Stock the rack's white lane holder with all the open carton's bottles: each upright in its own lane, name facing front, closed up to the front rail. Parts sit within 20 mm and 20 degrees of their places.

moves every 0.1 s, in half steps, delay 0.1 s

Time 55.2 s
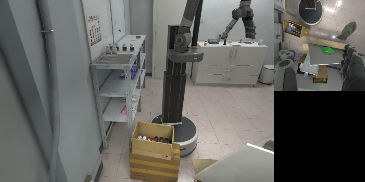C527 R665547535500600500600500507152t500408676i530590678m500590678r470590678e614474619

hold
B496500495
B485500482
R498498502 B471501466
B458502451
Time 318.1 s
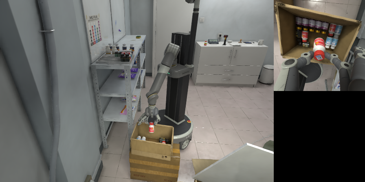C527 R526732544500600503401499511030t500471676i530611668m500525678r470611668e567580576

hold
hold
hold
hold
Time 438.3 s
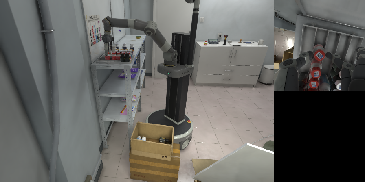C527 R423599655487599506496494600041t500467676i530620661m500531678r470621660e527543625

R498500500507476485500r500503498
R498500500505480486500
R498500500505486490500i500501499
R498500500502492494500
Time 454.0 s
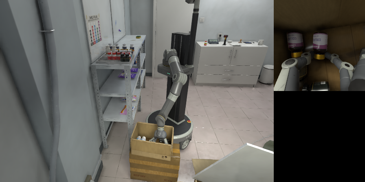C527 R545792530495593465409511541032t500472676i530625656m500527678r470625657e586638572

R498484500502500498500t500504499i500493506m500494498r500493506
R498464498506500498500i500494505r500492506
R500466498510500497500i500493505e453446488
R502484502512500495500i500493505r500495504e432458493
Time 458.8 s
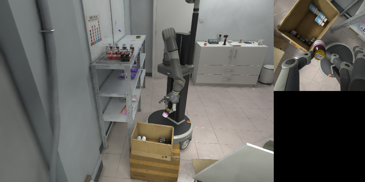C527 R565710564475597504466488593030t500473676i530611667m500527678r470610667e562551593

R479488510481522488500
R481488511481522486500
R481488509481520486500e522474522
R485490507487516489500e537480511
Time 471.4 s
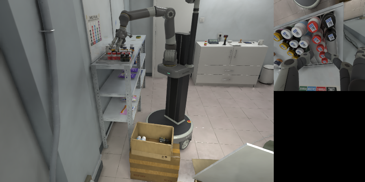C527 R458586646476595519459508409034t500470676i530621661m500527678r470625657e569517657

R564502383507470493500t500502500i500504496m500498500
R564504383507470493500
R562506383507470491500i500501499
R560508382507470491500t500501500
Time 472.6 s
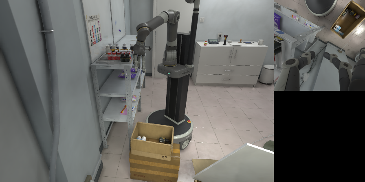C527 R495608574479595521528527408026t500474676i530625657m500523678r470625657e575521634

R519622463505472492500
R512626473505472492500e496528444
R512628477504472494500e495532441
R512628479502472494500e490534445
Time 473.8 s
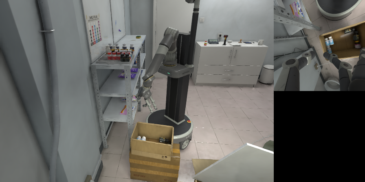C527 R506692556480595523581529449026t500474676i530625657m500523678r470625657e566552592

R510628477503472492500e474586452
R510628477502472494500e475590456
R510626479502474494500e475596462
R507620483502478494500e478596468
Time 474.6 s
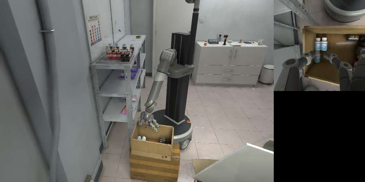C527 R510744548481595523594524477026t500474676i530625657m500523678r470625657e557593574

R498588500
R498588502498498500500
R496588502
R494578502
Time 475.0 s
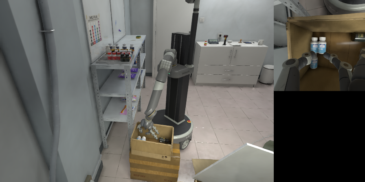C527 R510764548481595523594524477026t500474676i530625657m500523678r470625657e554611573

R490564501
R490538501
hold
hold
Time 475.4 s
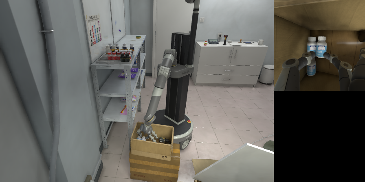C527 R508776549481596523594524477026t500474676i530625657m500523678r470625657e552625574

hold
R500500500
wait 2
R500516500
R498536500e506538506
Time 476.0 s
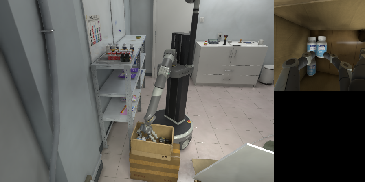C527 R508776549481596522594524477026t500474676i530625657m500523678r470625657e552625574

R498542500
R500536498
R500530500
R500524502
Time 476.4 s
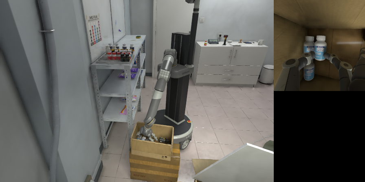C527 R508783548481596523594524477026t500474676i530625657m500523678r470625657e552634576

R500514500
hold
R505502490496500502500t500501500
R514502477492498501500m500499500
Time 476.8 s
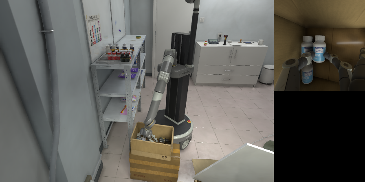C527 R508786548481596522594524477026t500474676i530625657m500523678r470625657e552638577

R523502466490496501500
R525502464488496503500
R525502462488498503500t500502500
R525502464488498503500
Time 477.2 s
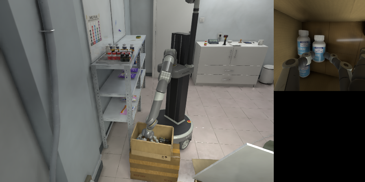C527 R512787542479597515594524477026t500474676i530625657m500523678r470625657e556636575

R525502466488496501500
R522502470490496501500
R516502479492498501500t500503499
hold
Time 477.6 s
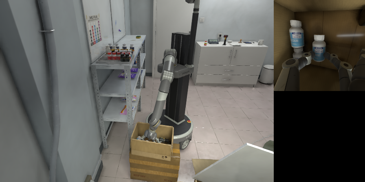C527 R517786534477597507594524477026t500474676i530625657m500523678r470625657e560635574

R502490498
R500472498
R500460498t500501500
R500460500t500499500m500500499
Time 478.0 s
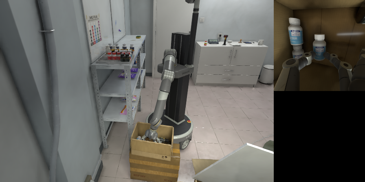C527 R517784533476597505594524477024t500476675i530625657m500523678r470625657e561632573

R500474502m500501500
R500490500m500501500
Rt500499500
hold
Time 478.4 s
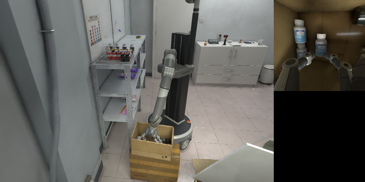C527 R518778533477597505594524477025t500475676i530625657m500523678r470625657e561626572

Rt500498500m500502500
R499498510504500496500t500498500
R500498526509500491500t500498500
R501498540511500485500t500495500m500504500
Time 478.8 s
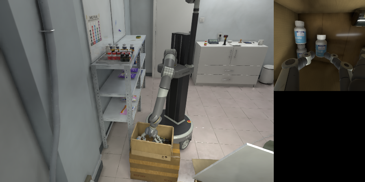C527 R517778535478597507595523478028t500473676i530625657m500525678r470625657e560626572

R502496548514500481500t500498500m500502500
R502496544514500481500t500495500m500505500
R503498536511500485500
R502498522507500491500
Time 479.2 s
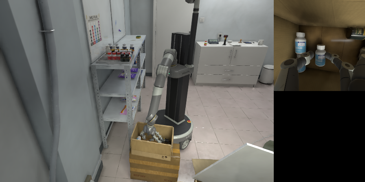C527 R518777544489598515597514479034t500470676i530625657m500528678r470625657e550623575

hold
R498500502502500498500
hold
hold
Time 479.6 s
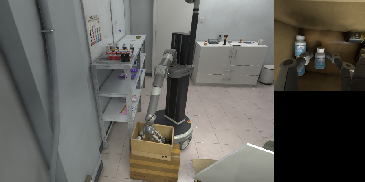C527 R518777546494598519597510480040t500467676i530625657m500531678r470625657e547623576

hold
R502522500
R502542502
R500550504
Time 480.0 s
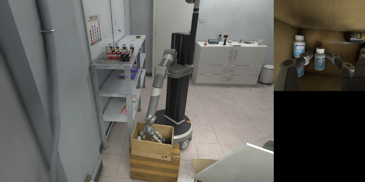C527 R519780547494598519597510480040t500467676i530625657m500531678r470625657e547625576

R498544500500500502500
R500536500
R502526500
R500520500
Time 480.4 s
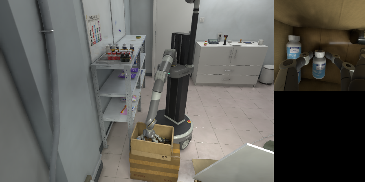C527 R518789547493598520597511480040t500467676i530625657m500531678r470625657e547636578

R500516500
R500510500
hold
hold
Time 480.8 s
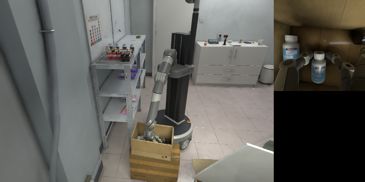C527 R519792547493598519597511480040t500467676i530625657m500531678r470625657e548640579

hold
Rt500505500m500495500
hold
Rm500495500
Rt500505500m500495500
Rt500502500i500499501m500496499r500499501
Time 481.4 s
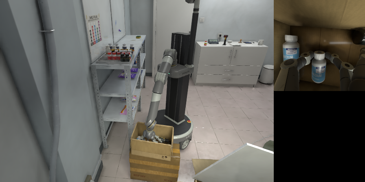C527 R518792547493598519597511480033t500471676i530625657m500527678r470625657e548640579

Rt500502499i500494505m500495498r500496504
R500488498i500493506r500494505e504488494
R498464496500500498500i500493506m500496499r500494505e501466488
R495440488502500494500i500493505m500497499
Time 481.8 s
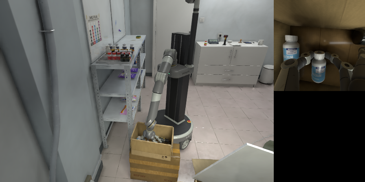C527 R519791547493598519597511480031t500471676i530620661m500526678r470621660e548639579

R492424475505502486500
R490416469507502485500r500501499
R492412471505502488500i500497502
R496410478500502494500
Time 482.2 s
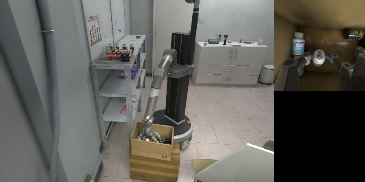C527 R517776542501598522598504480031t500471676i530613666m500526678r470614666e544628578

R497404486496500498500
R498400494490500499500
R500398498484500501500
R500398502482500503500e498376520
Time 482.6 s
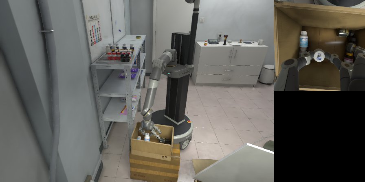C527 R517755538503598518598501479031t500471676i530611667m500526678r470612667e541607578

R502398502482500503500
R500410502484500503500
R500432504488500503500
R500458502494500502500
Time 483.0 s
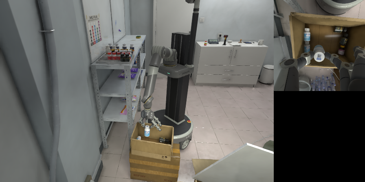C527 R517734538500600503598500479031t500471676i530611667m500526678r470612667e541581584

R500482500498500500500
hold
hold
hold
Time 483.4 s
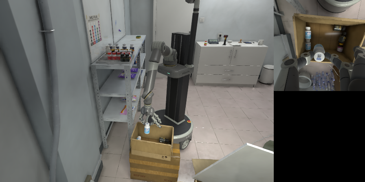C527 R517728539499600500598500479031t500471676i530611667m500526678r470612667e541575586

hold
hold
hold
hold
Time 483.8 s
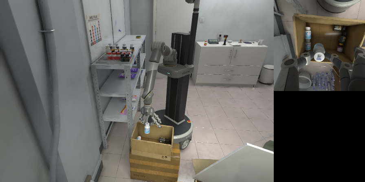C527 R517728539500600500598500479031t500471676i530611667m500526678r470612667e541576586

hold
hold
hold
R495472508498506498500
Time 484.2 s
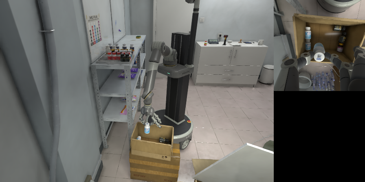C527 R517728539500600500598500479031t500471676i530611667m500526678r470612667e541576586

R489440515496510498500t500505499i500498501m500492498
R480408524494514496500t500507498i500493504m500489497r500501499
R479390532494518494500t500508498i500492505r500498501
R475380534496520494500i500492505r500498501e500410570
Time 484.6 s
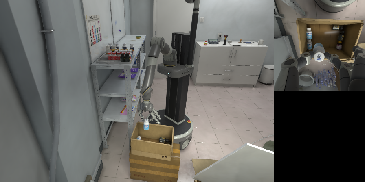C527 R514717542501600497596498473029t500472676i530609669m500525678r470612668e539565592

R475374536497520492500t500508498i500492504m500490497r500499500e508414573
R473372536497520492500i500493504r500502499
R473372536495522492500i500494503m500489497
R475372536497524492500
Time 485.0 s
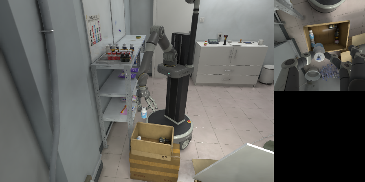C527 R509690549505600493591492459029t500473675i530599674m500525678r470604673e540546609

R475372536499526492500
R475372536500530494500
R475374536502536498500
R477372534504542500500
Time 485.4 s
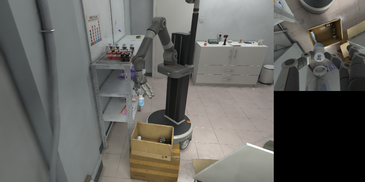C527 R504665556508599489582487444029t500473675i530596676m500525678r470607671e546532626

R477372534506546502500
R477372534506546502500
R477372536504548502500
R475372538502548502500
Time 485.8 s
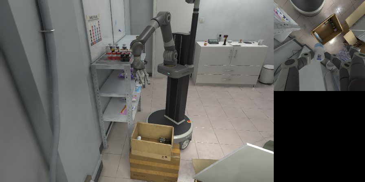C527 R498634565502599489557490418029t500473675i530596676m500525678r470608671e558523638

R472376544502550502500
R466380551500554500500
R459386561498558498500
R452394570498560496500
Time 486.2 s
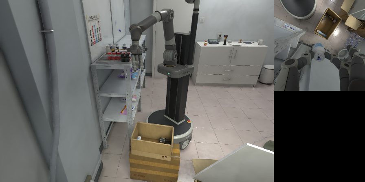C527 R492607575496599489522490403029t500473675i530596676m500525678r470608671e565518649

R448402576496562494500
R443412584495566492500
R439420591495570492500
R436432595495570492500
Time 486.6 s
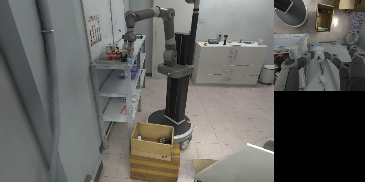C527 R481586591495599487475486404029t500473675i530596676m500525678r470608671e567517655

R434444597495570492500
R432456599493570489500
R432464599493570489500
R432476599495572490500
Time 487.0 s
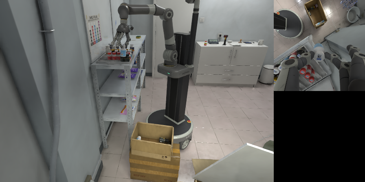C527 R467573613494599485428485432029t500473675i530596676m500525678r470608671e563518656

R434486597495572492500
R436494595493570491500e453514488
R436498593493570489500e445518486
R439500589493570489500
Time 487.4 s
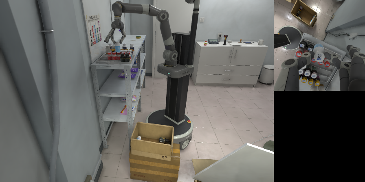C527 R452569634493598483402490480029t500473675i530596676m500525678r470608671e553520654

R441502592493570489500
R443502592493570489500
R445502588493570489500
R449504580493566489500
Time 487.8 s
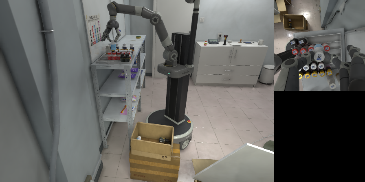C527 R439569654493598481406500534029t500473675i530596676m500525678r470608671e539526654

R456504571493560489500
R468504554495548492500
R479504534496534494500
R493500515500518498500
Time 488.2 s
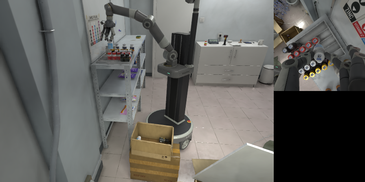C527 R429570669492598480431510572029t500473675i530596676m500525678r470608671e525534658

hold
R502498500
hold
hold
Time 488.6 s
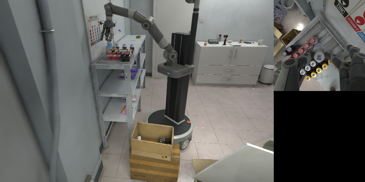C527 R428570671492598480437510577029t500473675i530596676m500525678r470608671e523535659

R500500500
hold
hold
hold
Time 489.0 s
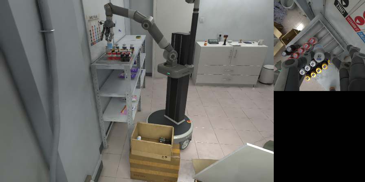C527 R428570672492598480437510577029t500473675i530596676m500525678r470608671e524535659

hold
R500524498498502502500
R500548498496502504500
R502562498498500504500
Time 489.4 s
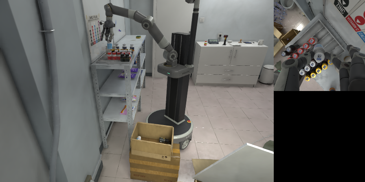C527 R428572672491598480437510577029t500473675i530596676m500525678r470608671e525534658

R502564500500500504500
R500558498
R500550500
R500536500e501500488
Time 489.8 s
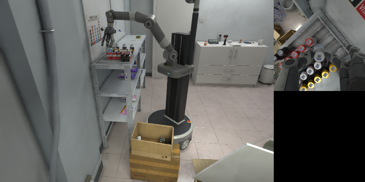C527 R428586671489597478437510577029t500473675i530596676m500525678r470608671e529532655

R502522502
R504514506
R503512512
R502514506506500498500
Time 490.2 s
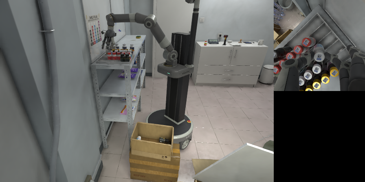C527 R428592672489597479437510577029t500473675i530596676m500525678r470608671e529532653

R501516492514500499500
R500516474522500498500
R500512470526500496500
R500510478520500498500
